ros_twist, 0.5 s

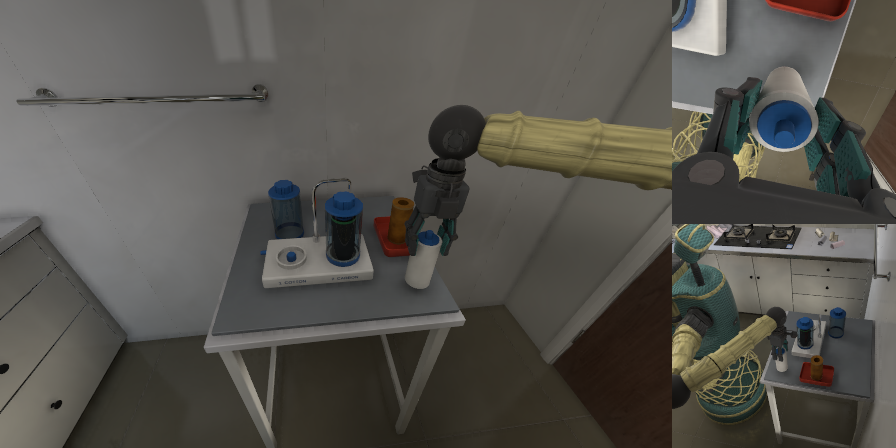R 553 -242 148, -1 1 -100, -8 -100 -1, 55. Camera 138 -9 508, 81 -7 -58, -9 -100 0

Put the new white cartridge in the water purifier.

twist: {linear: {x: 0.015, y: 0.047, z: 0.215}, angular: {x: -0.01, y: 0.00, z: 0.00}}
gripper: {position: 0.049}
